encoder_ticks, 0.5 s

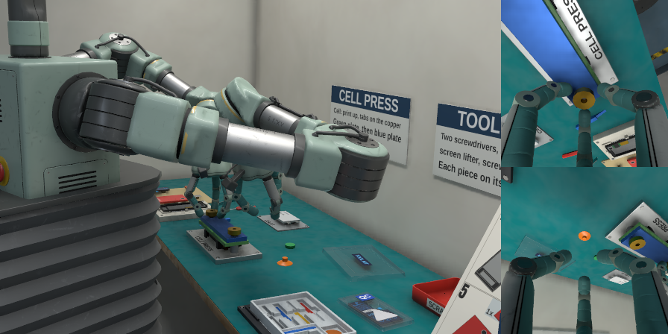R joints 71 48 -66 142 -161 130 150, 415 -200 940, 38 2 -92, 35 92 16, 39, tips 0 -28 146, 24 13 146, -24 13 146. L joints 103 14 -120 95 -99 74 -153, 494 44 866, 0 0 -100, -89 46 0, 39, tips 0 28 147, 24 -14 147, -24 -14 147. Torso joints 335. Base. Camera -510 -985 1290, 73 65 -22, 67 -74 1
2859,2598,1293,3663,214,3531,3759,39,0,-28,146,24,13,146,-24,13,146,3221,2204,682,3127,920,2887,308,39,0,28,147,24,-14,147,-24,-14,147,335,0,0,2048

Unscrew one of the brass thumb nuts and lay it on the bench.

2859,2598,1293,3662,214,3531,3759,40,0,-28,146,24,14,146,-24,14,146,3221,2204,682,3126,920,2887,309,9,0,11,142,5,-3,140,-5,-3,140,335,0,0,2048
